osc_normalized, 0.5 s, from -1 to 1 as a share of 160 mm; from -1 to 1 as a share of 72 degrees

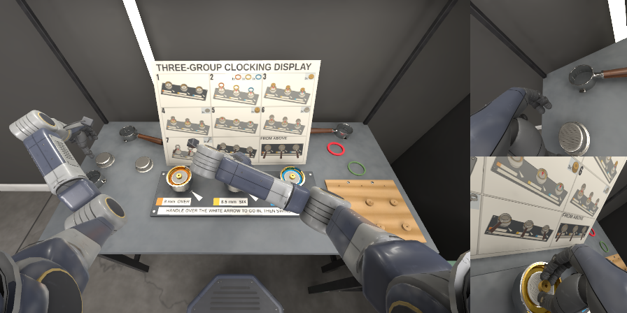R 473 -1 66, -1 0 -100, 71 -70 0, 15, tips 14 30 124, 23 60 125, 6 60 125, -10 43 56, -22 42 51. L 583 535 90, 0 0 -100, -94 -34 0, 75, tips 15 -2 124, 24 -92 125, 6 -92 125, -10 -40 66, -21 -40 59. Base. Head 0 53. Camera 108 2 659, 60 0 -80, 0 -100 0

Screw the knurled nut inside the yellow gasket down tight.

[0.003, -0.004, -0.003, 0.008, 0.004, 0.710, 0.44, 0.005, -0.010, 0.000, 0.001, 0.036, 0.000, 0.000, 0.047, 0.001, 0.002, -0.018, 0.050, -0.005, -0.002, 0.023, 0.000, 0.000, 0.000, 0.000, 0.000, 0.000, -0.56, 0.000, 0.000, 0.000, 0.000, 0.000, 0.000, 0.000, 0.000, 0.000, 0.000, 0.000, 0.000, 0.000, 0.000, 0.000, 0.000, 0.000, 0.000, 0.000, 0.000]
